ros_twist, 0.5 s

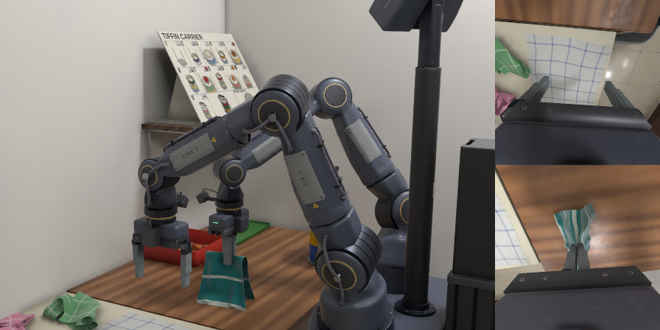R 420 51 107, 0 0 -100, -8 -100 0, 2. L 434 311 146, 0 0 -100, -100 2 0, 109. Base. Camera -327 1354 625, 46 -87 -18, -88 -47 1

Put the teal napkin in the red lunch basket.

right_twist: {linear: {x: 0.000, y: 0.000, z: 0.051}, angular: {x: 0.00, y: 0.00, z: 0.00}}
right_gripper: {position: 0.001}
left_twist: {linear: {x: 0.000, y: 0.000, z: 0.000}, angular: {x: 0.00, y: 0.00, z: 0.00}}
left_gripper: {position: 0.109}
cmd_vel: {linear: {x: 0.000, y: 0.000}, angular: {z: 0.000}}
